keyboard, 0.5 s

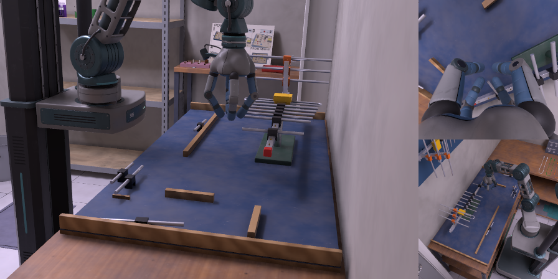R 63 278 1151, 0 100 0, 100 0 4, 29, tips 0 -24 158, 24 0 157, 0 24 158, -24 0 157. Base. Camera 445, 1 29 96, 100 -3 0

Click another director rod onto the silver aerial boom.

> a101 f38 s82 e22 x1
